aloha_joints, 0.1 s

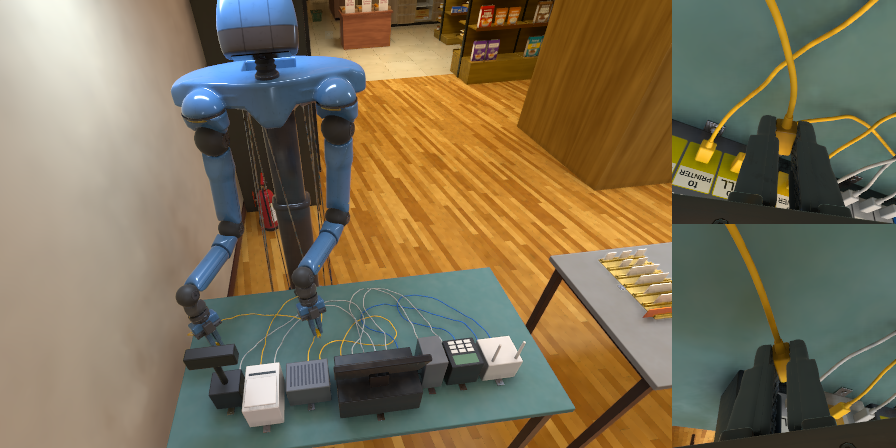R joints 21 2 90 19 -81 -62, 485 -294 81, 29 24 -93, -64 77 0, 11. L joints -29 1 90 -17 -77 49, 476 68 80, 35 12 -93, -32 95 0, 14. Torso joints 835. Base. Camera 1207 114 1195, -76 5 -64, 11 99 -5
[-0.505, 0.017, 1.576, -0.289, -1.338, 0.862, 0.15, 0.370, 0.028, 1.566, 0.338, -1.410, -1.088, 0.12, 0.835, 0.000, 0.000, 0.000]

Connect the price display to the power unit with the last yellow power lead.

[-0.485, 0.060, 1.529, -0.261, -1.305, 0.756, 0.00, 0.350, 0.037, 1.558, 0.304, -1.358, -0.925, 0.00, 0.835, 0.000, 0.000, 0.000]
